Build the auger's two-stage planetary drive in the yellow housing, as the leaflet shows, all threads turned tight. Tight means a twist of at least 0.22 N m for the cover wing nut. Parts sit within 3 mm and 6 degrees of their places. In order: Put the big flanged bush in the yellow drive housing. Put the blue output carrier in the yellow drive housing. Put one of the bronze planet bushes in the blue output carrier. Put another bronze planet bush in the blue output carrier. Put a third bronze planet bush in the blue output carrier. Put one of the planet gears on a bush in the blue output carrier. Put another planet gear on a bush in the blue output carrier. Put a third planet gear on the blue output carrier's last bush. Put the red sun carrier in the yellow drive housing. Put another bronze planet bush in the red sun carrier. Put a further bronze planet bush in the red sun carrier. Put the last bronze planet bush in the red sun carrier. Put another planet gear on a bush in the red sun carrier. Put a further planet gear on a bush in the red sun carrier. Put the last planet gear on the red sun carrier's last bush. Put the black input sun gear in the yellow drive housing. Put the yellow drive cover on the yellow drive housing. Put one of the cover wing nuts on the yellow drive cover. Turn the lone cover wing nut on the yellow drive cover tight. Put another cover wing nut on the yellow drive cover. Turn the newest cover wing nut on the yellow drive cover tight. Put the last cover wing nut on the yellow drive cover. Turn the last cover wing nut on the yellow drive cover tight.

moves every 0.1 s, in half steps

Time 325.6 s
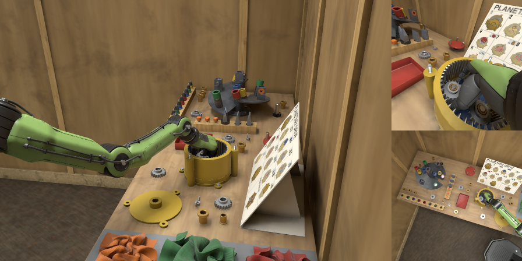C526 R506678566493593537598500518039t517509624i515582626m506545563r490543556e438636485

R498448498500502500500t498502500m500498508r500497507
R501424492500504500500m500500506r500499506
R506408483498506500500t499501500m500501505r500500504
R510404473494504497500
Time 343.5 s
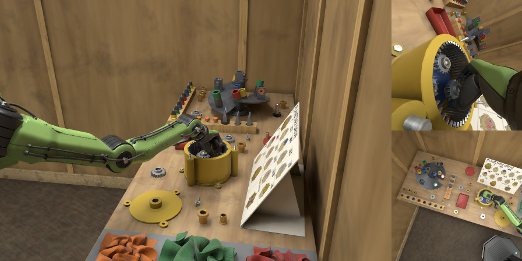C526 R519675557551585491518499598032t515513624i516575625m506545563r490543556e442631485

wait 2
R502504500
R502504500500500500500
R502500500
hold
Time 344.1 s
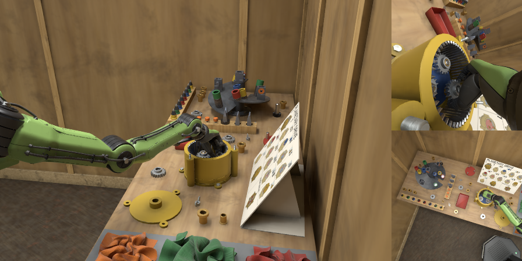C526 R519675557551585491518499598032t516513624i516575625m506545563r490543556e442631485

hold
hold
R500500500
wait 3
R500498500
hold
hold
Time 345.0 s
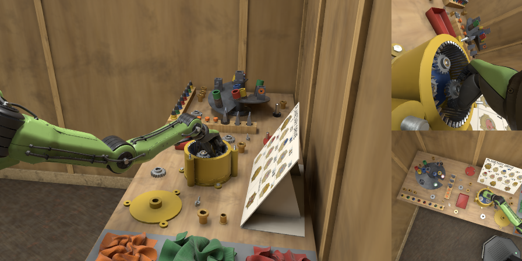C526 R519674557551585491518499598032t516513624i516576625m506545563r490543556e442631485

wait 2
R500500500t499514498i501487498
Rt500501500i500499500
Rt500499500i500501500
Rt500498500i500502500
Rt500498500i500503500
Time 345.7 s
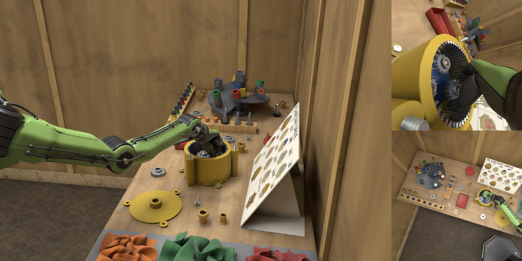C526 R519674557551585491518499598036t516510624i516578625m506545563r490543556e442631485

hold
R500494500
R500482500
R498464502t500501500i500501500m500499503r500499502
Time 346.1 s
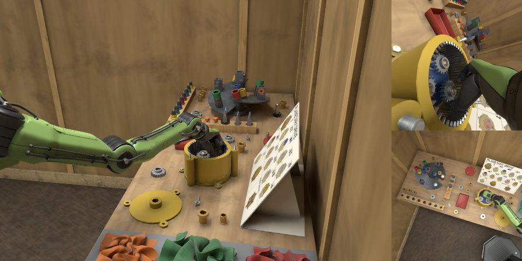C526 R520673557551585491518499598038t516509624i516580625m506545563r490543556e442631485

R492444501500498500500t500502500m500500506r500498506
R488434502t499502500m500499507r500497507
R486434502500496500500m500500506r500498506
R486442500i499501500m500500505r500499504
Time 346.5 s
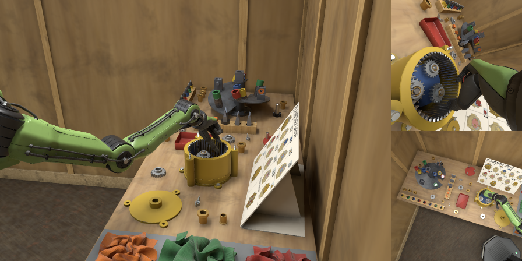C526 R517660557552585492516499599036t515511624i516581625m506544571r490540563e441631486

R488456500t500501500
R494474501m500500502r500500502
R498488500
hold
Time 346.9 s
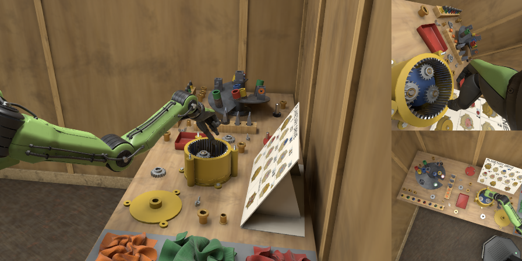C526 R516654557552585493515499599036t515512624i515582625m506544574r490540566e441630487

hold
hold
hold
R492494503502500502500t500508500i500492500
R483488504503502504500t500512500i500488500
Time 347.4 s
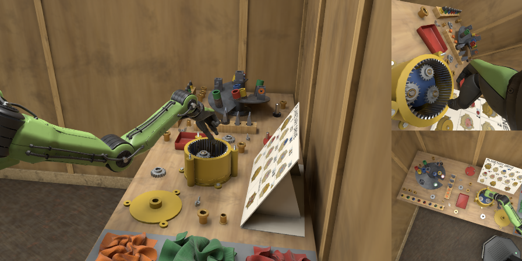C526 R515653557551586493516499599030t515516624i515577625m506544574r490540566e440631487

R485488506507510511500t500512500i500488500
R493492505510516515500t500510500i501488500
R497492508514522518500t500509500i500495500
R497492506516524520500t500502500i500495500
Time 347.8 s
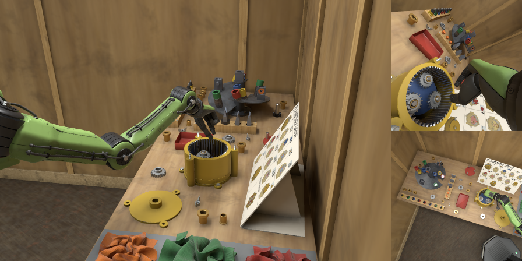C526 R513651559540592495528493596011t515528624i515565625m506544574r490540566e441629488

R497490506516524518500t500503500i500497500
R497490506516524518500i500497499
R497490506518524518500t501510497i502490497m500500498r500500498
R497492506518524516500t500502500i500498500m500500501r501500500
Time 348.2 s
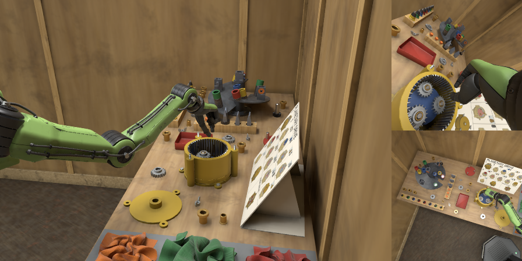C526 R511649560526596500546487588002t516534623i516558624m506544573r490540565e441628488

R497492506520524515500t500508498i501492498m500500499r500500499
R495492505520524515500t501513496i502487496m500500497r500500497
R495492505518522514500t499497501i499504501m500500501r500500501
R495494505517518512500
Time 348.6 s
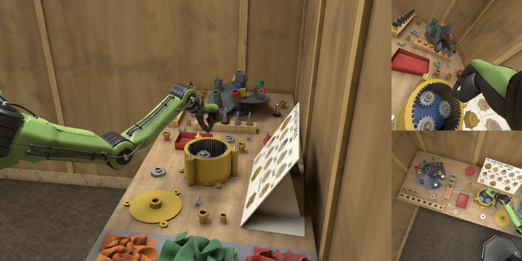C526 R510648562517598510562481577000t515537623i516556624m507544573r490540565e441629487

R498496504513514508500m500500502
R498498502509510505500
hold
Ri500501500
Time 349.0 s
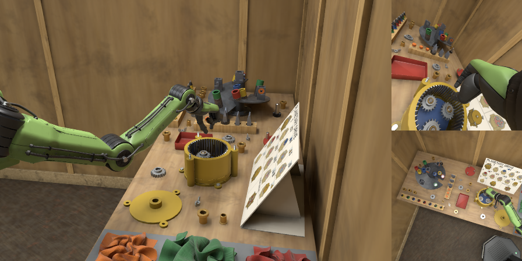C526 R510647562514598515567479572007t515531624i516562625m507544574r490540566e440630487

hold
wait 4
R498498486498500498500t500495500i499506500
R496496469497498496500
R492494449493498495500
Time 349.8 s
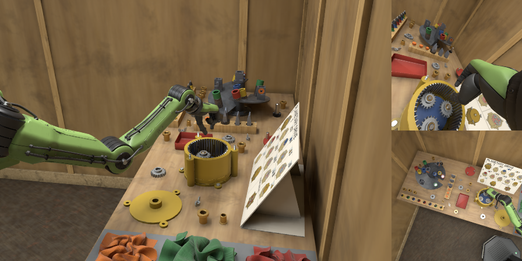C526 R510647559516598514566479572012t514528624i515566625m507544574r490540566e440633485

R488492436489498495500i500502500
R483492429489496493500
R480490433489496493500
R483492447491498495500
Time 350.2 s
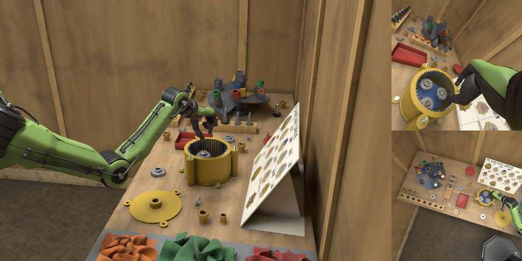C526 R507645545521598507563481575015t514526624i515568625m507544574r490540566e438640479

R489496462494498497500
R494498481496500499500
R497500494
hold
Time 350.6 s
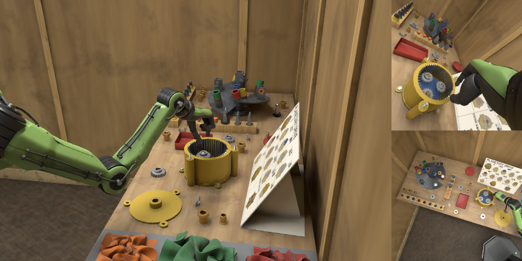C526 R505645540522597505563482576015t514526624i515568625m507544574r490540566e438643477

hold
R500496500
R500484500e500484500
R500468502e500466500
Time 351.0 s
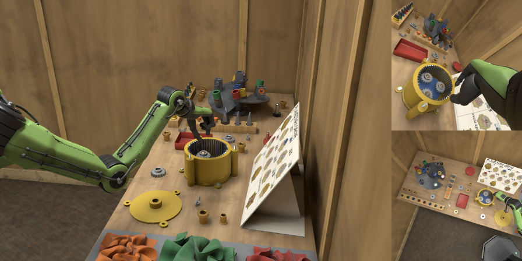C526 R505642540522598504563483576015t514526624i515568625m507544574r490540566e438642477

R500452502e500454500
R500444500e504450502
R500448500e502454502
R500456500e500458500
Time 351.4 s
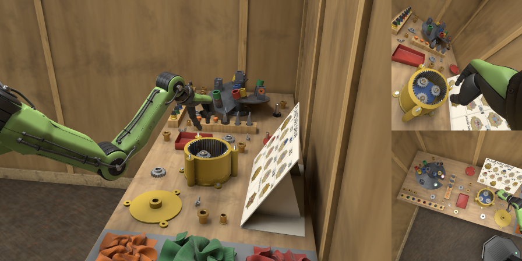C526 R505631540522597504563483576015t514526624i515568625m507544574r490540566e438631477

R500460500e498460500
R500460500e500460500
R500462500e498462500
R500472500e496466498
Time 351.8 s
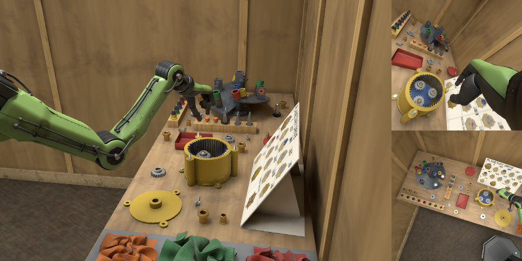C526 R505623540522597504563482576015t514526624i515568625m507544574r490540566e438623477

Re495482495
hold
hold
hold
hold
